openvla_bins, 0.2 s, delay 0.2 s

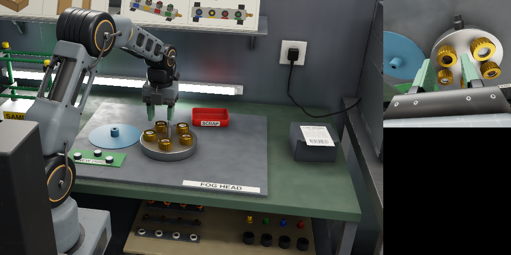R -92 -34 1365, -2 88 47, 98 12 -17, 47. Base. Camera 698, 3 -88 -47

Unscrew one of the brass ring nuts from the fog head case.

128 136 132 128 128 128 128 128 128 128
